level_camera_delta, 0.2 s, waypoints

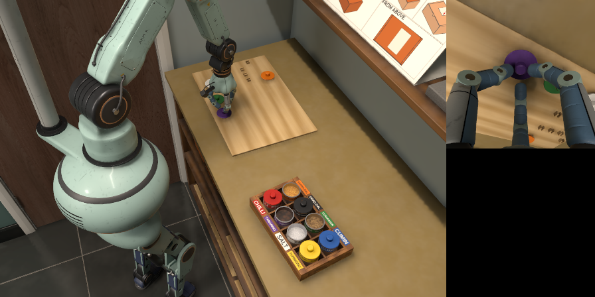R -36 1040 1116, 0 100 -1, -28 1 96, 24, tips 0 -20 146, 17 10 147, -17 10 146. Base. Camera 1090, -3 75 66, 100 4 0

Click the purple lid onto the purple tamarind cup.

R500512499500500500493t500505500i495497500m504498500 B500500500
